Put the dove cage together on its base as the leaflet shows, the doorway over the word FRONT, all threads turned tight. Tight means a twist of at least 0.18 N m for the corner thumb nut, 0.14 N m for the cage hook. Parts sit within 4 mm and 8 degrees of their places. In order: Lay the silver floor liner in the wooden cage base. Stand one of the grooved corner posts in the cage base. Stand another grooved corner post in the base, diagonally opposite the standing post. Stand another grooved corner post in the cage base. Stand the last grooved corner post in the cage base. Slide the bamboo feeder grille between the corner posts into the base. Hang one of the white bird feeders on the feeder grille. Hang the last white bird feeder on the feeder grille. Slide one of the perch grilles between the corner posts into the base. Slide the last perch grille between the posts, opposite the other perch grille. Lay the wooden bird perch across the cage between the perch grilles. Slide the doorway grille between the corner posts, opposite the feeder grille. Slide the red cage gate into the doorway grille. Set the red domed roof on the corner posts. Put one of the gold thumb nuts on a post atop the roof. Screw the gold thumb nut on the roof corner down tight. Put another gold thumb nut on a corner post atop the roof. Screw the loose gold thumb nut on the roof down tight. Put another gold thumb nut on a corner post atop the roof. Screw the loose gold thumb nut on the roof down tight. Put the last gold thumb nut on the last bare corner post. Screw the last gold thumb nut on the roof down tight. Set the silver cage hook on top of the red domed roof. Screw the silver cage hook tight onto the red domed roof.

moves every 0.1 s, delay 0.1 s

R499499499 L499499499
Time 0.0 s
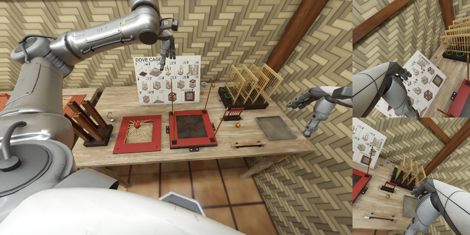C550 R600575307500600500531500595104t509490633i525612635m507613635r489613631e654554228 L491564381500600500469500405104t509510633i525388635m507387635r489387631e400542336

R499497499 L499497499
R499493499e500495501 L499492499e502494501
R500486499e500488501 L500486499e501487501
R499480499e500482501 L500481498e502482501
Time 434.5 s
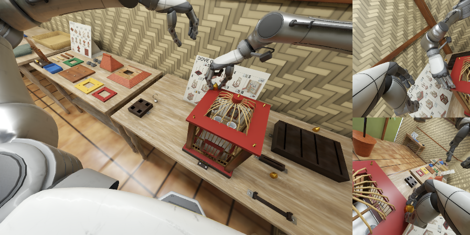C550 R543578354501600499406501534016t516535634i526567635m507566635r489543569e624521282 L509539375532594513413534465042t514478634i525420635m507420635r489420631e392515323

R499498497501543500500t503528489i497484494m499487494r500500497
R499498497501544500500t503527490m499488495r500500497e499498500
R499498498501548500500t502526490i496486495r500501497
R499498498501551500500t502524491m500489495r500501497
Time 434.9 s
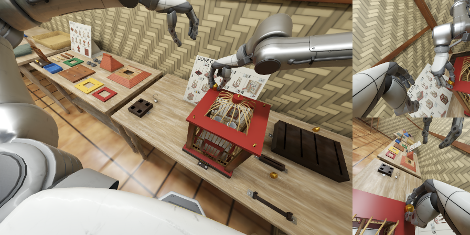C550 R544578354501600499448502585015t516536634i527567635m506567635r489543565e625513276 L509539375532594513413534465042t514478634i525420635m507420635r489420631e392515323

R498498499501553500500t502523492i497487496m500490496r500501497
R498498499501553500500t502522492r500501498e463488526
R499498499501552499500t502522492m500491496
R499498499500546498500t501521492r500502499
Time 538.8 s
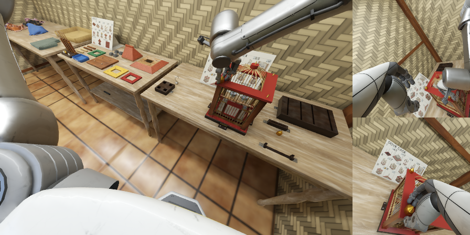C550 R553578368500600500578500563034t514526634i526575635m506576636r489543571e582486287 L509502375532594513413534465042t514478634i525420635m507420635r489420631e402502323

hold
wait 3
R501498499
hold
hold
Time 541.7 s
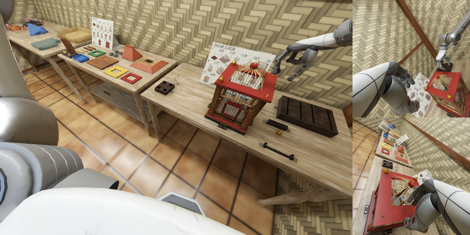C550 R607562350501600500458500591039t514523634i526578635m506578636r489543571e637499243 L509502375531594513413534465042t514478634i525420635m507420635r489420631e401502324

R540507484499469500500e512527505
R541507484499468501500e508525511
R540507484499469501500e504522517
R539509485499470500500e500519523
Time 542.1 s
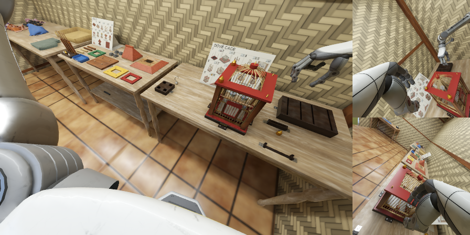C550 R625565343500600501422499562040t514523634i526578635m506578636r489543571e643510242 L509502375531594513413534465042t514478634i525420635m507420635r489420631e401502324

R537511486499471500500
R532515488498474500500
R527521489498478499500
R522528491498482499500
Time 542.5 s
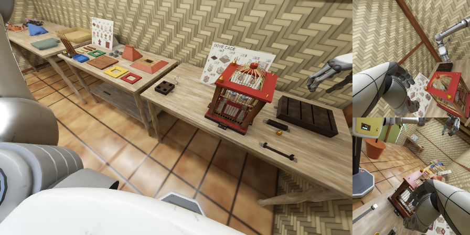C550 R641571338499600502404499526040t514523634i526578635m506578636r489543571e643517249 L509502375531594513413534465042t514478634i525420635m507420635r489420631e401502324

R517533492499486499500
R511539494499491499500e498519517
R506544496499494499500e498520515
R502548498e499522513
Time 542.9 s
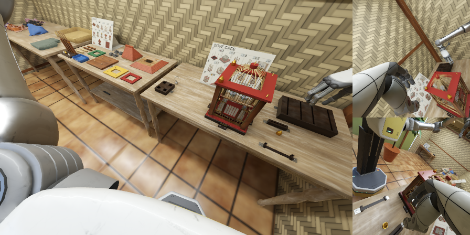C550 R648587335500600501400499508040t514523634i526578635m506578636r489543571e643526256 L509502375531594513413534465042t514478634i525420635m507420635r489420631e401502324

R500551499
R499552498
R498552498500500500500
R499549499e495525513
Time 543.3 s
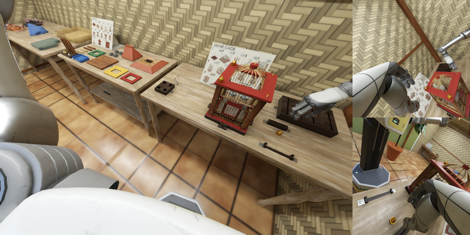C550 R649610335500600500400500507040t514523634i526578635m506578636r489543571e644536259 L509502375531594513413534465042t514478634i525420635m507420635r489420631e401502323

R499546499
R499536499
R499525499
R498513499
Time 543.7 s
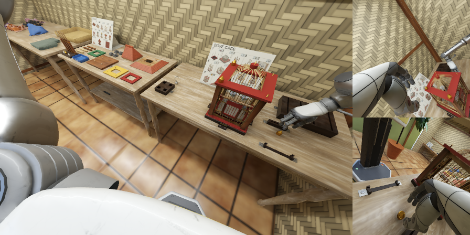C550 R648630335499600500400499506040t514523634i526578635m506578636r489543571e642548263 L509502375531594513413534465042t514478634i525420635m507420635r489420631e401502323

hold
R499499499
hold
hold
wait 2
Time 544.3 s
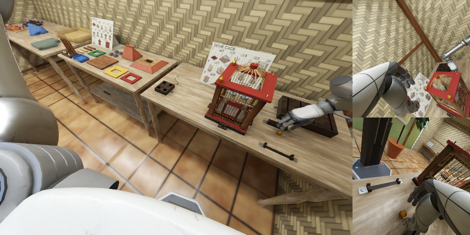C550 R648631335500600500400500506040t514523634i526578635m506578636r489543571e642549263 L509502375531594513413534465042t514478634i525420635m507420635r489420631e401502323

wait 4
R498498499
hold
R498499499
hold
hold
R498507500
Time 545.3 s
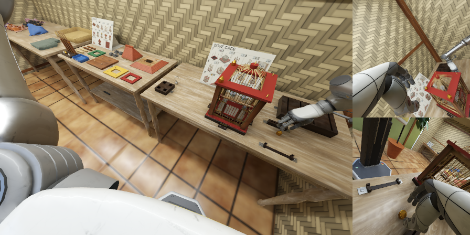C550 R648631335500600500400500507040t514523634i526578635m506578636r489543571e642549263 L509502375531594513413534465042t514478634i525420635m507420635r489420631e401502324

R498516501
R498521500
R498522500
R499518499e493513510
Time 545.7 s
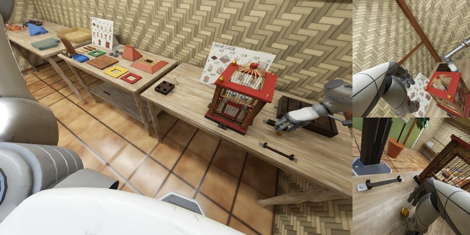C550 R648637335500600500400500506040t514523634i526578635m506578636r489543571e641553265 L509502375531594513413534465042t514478634i525420635m507420635r489420631e401502324

R498512499e493508511
R499505499e495505508
Re497505505
hold
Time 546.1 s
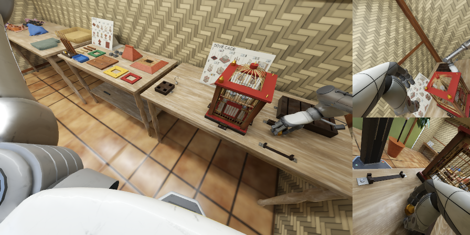C550 R648643335500600500400499506040t514523634i526578635m506578635r489543571e639556267 L509502375531594513413534465042t514478634i525420635m507420635r489420631e401502323

hold
Rt500502500i500499500m500498500
Rt501505500i500495500m500495500
hold
Rt501504500i500495500m500495500
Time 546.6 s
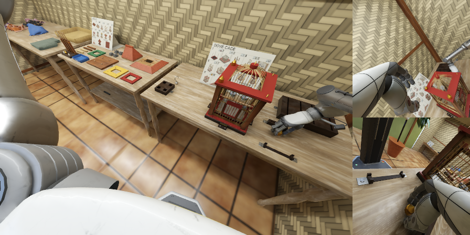C550 R648643336500600500400500506036t514524634i526577635m506576635r489543571e639556267 L509502375531594513413534465042t514478634i525420635m507420635r489420631e401502324

Rt501504500i500495500m500495500
Ri500495500m500495500
Rt501504500i500495500m500495500
Rt501504500i500495500m500495500
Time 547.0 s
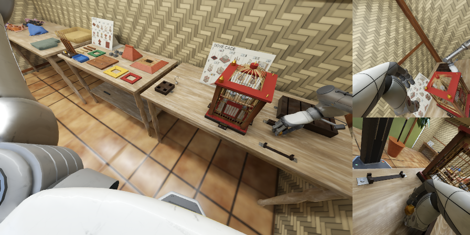C550 R648643336500600500400500506026t515528634i526570635m506570636r489543571e639556267 L509502375531594513413534465042t514478634i525420635m507420635r489420631e401502324

Rt501504500i500495500m500495500
Rt500500501i500495500m500494500
Rt500504499i499499499m500498499
Rt501512497i499497498m500496497r500501497
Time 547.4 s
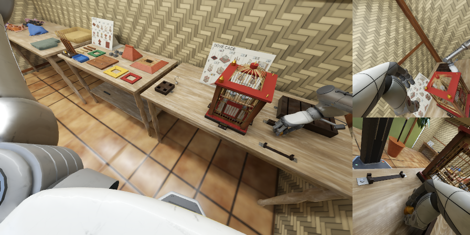C550 R648643336500600500400500506020t515529635i526565636m506565636r489543571e640556267 L509502375531594513413534465042t514478634i525420635m507420635r489420631e401502324

Rt502519494i499494497m500494496r500500497
Rt502518495i499493498m500493497r500500497
Rt501517495i498492498m500492497r500500497
Rt501517496i498491498r500500497
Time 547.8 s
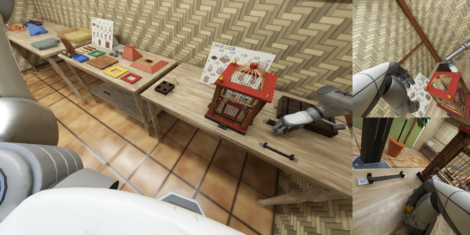C550 R648643336500600500400500506017t515532634i526566635m507565635r489543568e639556267 L509502375531594513413534465042t514478634i525420635m507420635r489420631e401502324

Rt501514496i499492498m499493497r500500497
Rt501511497i499494498m499495498r500501497
Rt501512497m500494498r500501497
Rt501513497r500501497
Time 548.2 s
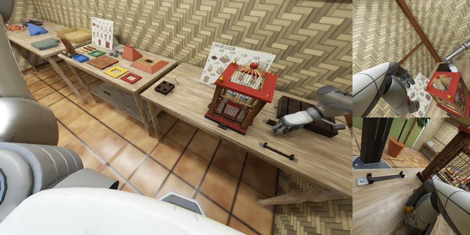C550 R648643336500600500400500506017t515531634i526565636m506565635r489544565e639556267 L509502375531594513413534465042t514478634i525420635m507420635r489420631e401502324

Rt501513497r500501497
Rt501514496i499493498m499493497
Rt501516495i499492497r500501499
Rt501517495i499491497m499492496r500501499
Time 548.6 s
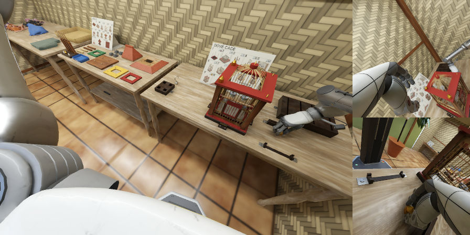C550 R648643336500600500400500506017t515532634i526566635m506565635r489545561e639556267 L509502375531594513413534465042t514478634i525420635m507420635r489420631e401502324

Rt501517495
Rt501516495
Rt501516495m500493497
Rt501517495
Rt501517495
R499497499t501517495
R499488499t501517495
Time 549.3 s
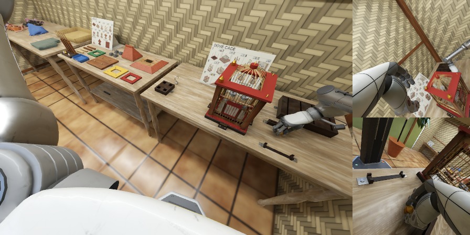C550 R648643336500600500400500506017t515532634i526565635m506564635r489546560e639556267 L509502375531594513413534465042t514478634i525420635m507420635r489420631e401502324

R499475499t500511497i498494498m500495498
R499461499t500511497
R499452498t500511497e504474495
R498447499499500500500t500513497i499493498e501472495
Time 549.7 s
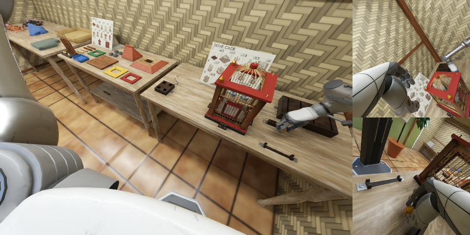C550 R648634336500600501400500506018t515531634i525566635m506565635r489546560e641550264 L509502375531594513413534465042t514478634i525420635m507420635r489420631e401502323

R496446499t500514496m500494498e501475496
R491448500500498500500t500516495i499492497m500493497e500475497
R486451501500497500500t500517495i499491497e498477498
R480454501500495501500t500516495e496478501
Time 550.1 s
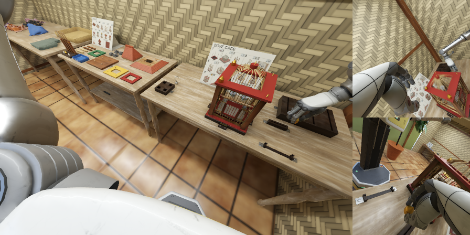C550 R646611336500600500400500505017t515532634i526566635m506565635r489546560e643537260 L509502375531594513413534465042t514478634i525420635m507420635r489420631e401502324

R474457501499494501500t500516495
R468459502499493500500t500516495
R463462503500491500500t500516495
R460464503500490501500t500516495
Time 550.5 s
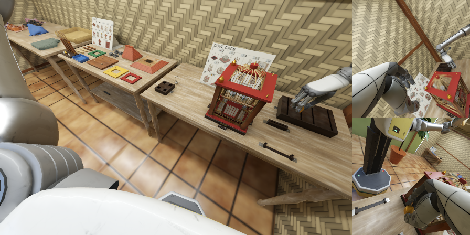C550 R635592337500600500400500497017t516532634i526565635m506565635r489546560e642527258 L509502375531594513413534465042t514478634i525420635m507420635r489420631e401502324

R459464503500490501500t500516495e489483512
R458464503500490500500t500516495
R458464503500490500500t500516495
R458464503500490501500t500514497i498493498m500494498
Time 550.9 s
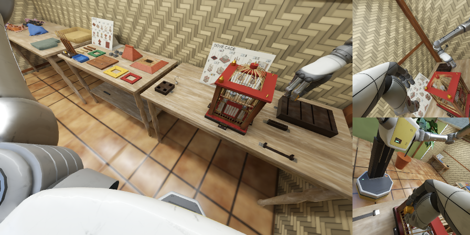C550 R618577338500600501402501481017t516532634i526565635m506565635r489546560e639519261 L509502375531594513413534465042t514478634i525420635m507420635r489420631e401502324

R459466503500490501500t500515495i498492497m500493497e483485518
R462473502499491500500t500516495i498491497e483487517
R467483502499493500500t500514496i499492498m500494497e486493516
R478505501500495501500t499511497i499494498m500495498e493503512
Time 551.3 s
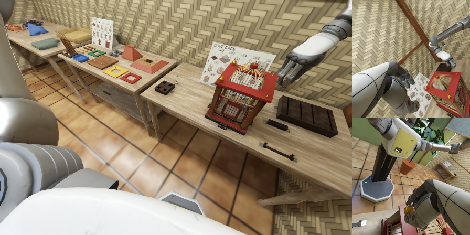C550 R601563340500600501406501467017t516532634i526565635m507565635r489546560e633513266 L509502375531594513413534465042t514478634i525420635m507420635r489420631e401502324

R490524500t499511497e499511508
R498529499t499512497i498493498e502514505
R500523498t500514497m499494498e502511504
R500512498t500516495i498492497m499493497
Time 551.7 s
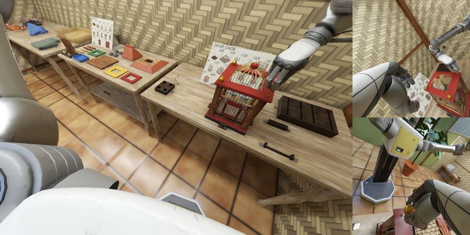C550 R594569341500600500407500463018t515532634i526566635m507565635r489546560e632515269 L509502375531594513413534465042t514478634i525420635m507420635r489420631e401502323

Rt499514496i499492497m500494497
Rt499511497i499493498m500495498
Rt499511497
Rt499511497
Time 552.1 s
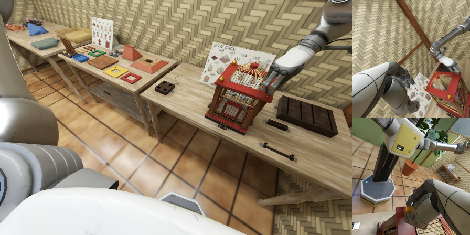C550 R594573340500600500407500463017t515532634i526566635m507565635r489546560e633516269 L509502375531594513413534465042t514478634i525420635m507420635r489420631e401502323

Rt499511497
Rt499511497
Rt499511497
Rt499511497
Rt499511497
Rt499511497
Rt499511497
Rt499511497
Rt499511497
R500500499t498511497
R500503499t498511497
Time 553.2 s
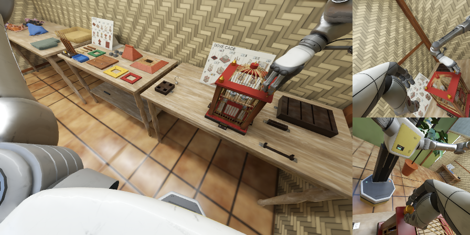C550 R595573341500600500407500463018t515532634i526566635m506565635r489546560e633516269 L509502375531594513413534465042t514478634i525420635m507420635r489420631e401502323

R500504499t498511497
R500504499t498511497
R500504498t498511497
R500504498t498511497
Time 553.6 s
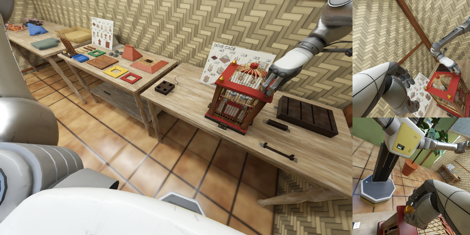C550 R595575341500600500407500463018t515532634i526566635m506565635r489546560e633518269 L509502375531594513413534465042t514478634i525420635m507420635r489420631e401502323

R500503499t498511497
R500503499t498511497
R500504499t498511497
R500504499t498511497
